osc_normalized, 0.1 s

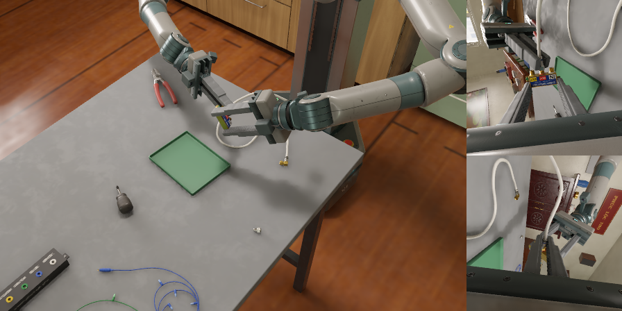R 622 173 135, 18 98 -12, -5 13 99, 10. L 669 199 137, 30 -83 -47, -16 44 -88, 54. Camera 1288 821 1020, -48 -45 -76, -69 72 0

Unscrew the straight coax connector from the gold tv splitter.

[-0.004, 0.006, 0.002, -0.041, -0.013, -0.001, 0.99, 0.000, -0.003, 0.001, 0.035, 0.017, 0.001, 0.31]
